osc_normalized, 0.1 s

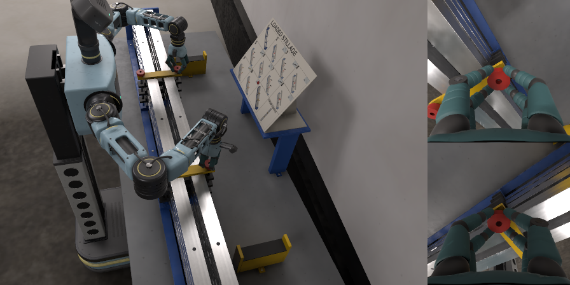R 414 -292 263, 0 0 -100, -53 -85 0, 14, tips 19 -15 130, 19 15 130, -19 16 131, -19 -15 130. L 404 308 263, 0 0 -100, 86 -51 0, 14, tips 19 14 130, 19 -16 131, -19 -16 130, -19 16 131. Base. Camera 148 -1061 1265, 23 64 -74, 96 -25 8

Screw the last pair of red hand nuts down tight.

[0.000, 0.000, 0.000, 0.000, 0.000, 0.000, 0.65, 0.001, -0.014, 0.000, 0.000, 0.016, 0.001, 0.000, 0.016, 0.001, 0.000, -0.015, 0.000, 0.000, 0.000, 0.000, 0.000, 0.000, 0.000, 0.65, 0.001, 0.014, 0.000, 0.000, -0.016, 0.001, 0.000, -0.017, 0.000, 0.000, 0.020, 0.000, 0.000, 0.000, 0.000]
